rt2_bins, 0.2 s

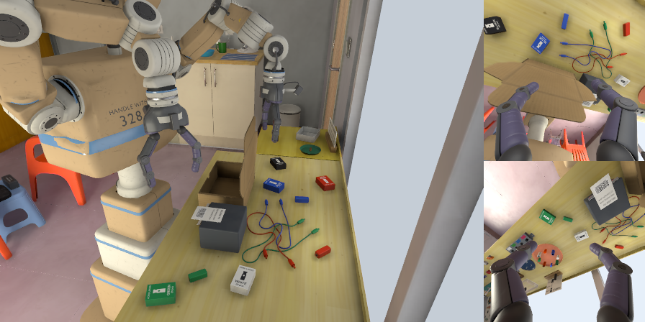R 379 -249 289, 11 -8 -99, 45 89 -3, 86, tips 0 -53 146, 0 50 147. L 466 111 261, -1 -7 -100, 59 -81 6, 86, tips 0 52 146, 0 -50 147. Base. Camera 747 -721 633, -36 80 -48, 91 41 0

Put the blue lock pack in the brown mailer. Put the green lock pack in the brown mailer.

0 130 118 94 126 124 110 89 128 130 128 128 129 128 133 141 97 129 130 162 87 128 125 128 128 127 128 128 128 128
